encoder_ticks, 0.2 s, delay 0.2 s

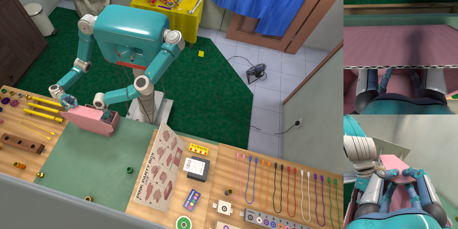R joints 15 19 8 89 -69 67 -139, 504 -216 214, 41 90 14, 83 -30 -46, 13, tips 0 -14 123, 13 0 122, 0 12 123, -12 0 123. L joints 76 -4 -85 52 -115 69 -151, 472 -89 20, 22 -1 -97, -66 73 -16, 53, tips 0 33 123, 33 0 123, 0 -33 123, -33 0 124. Torso joints 471. Base. Camera 933 481 1253, -45 -11 -88, -25 97 1
2220,2268,2134,3061,1259,2816,463,13,0,-14,123,13,0,122,0,12,123,-12,0,123,2909,2003,1087,2638,734,2835,329,53,0,33,123,33,0,123,0,-33,123,-33,0,124,471,0,0,2048

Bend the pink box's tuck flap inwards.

2227,2343,2090,3134,1211,2754,762,31,0,-24,122,20,0,123,0,21,123,-20,0,123,2895,1997,1073,2627,721,2816,334,58,0,38,125,44,0,125,0,-33,123,-33,0,123,471,0,0,2048
